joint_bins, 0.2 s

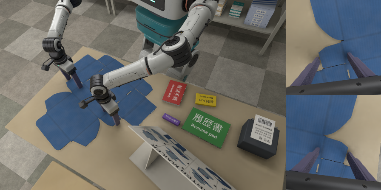R joints 82 22 -94 61 -92 79 -146, 581 -157 14, 0 3 -100, 10 -99 -3, 90. L joints 93 20 -116 63 -74 68 -144, 577 156 14, 0 -3 -100, -7 -100 3, 90. Torso joints 341. Base. Camera 737 596 823, -36 -42 -83, -70 71 -6

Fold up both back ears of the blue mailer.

129 127 127 131 126 127 132 179 129 127 127 131 126 126 132 179 128 128 128 128
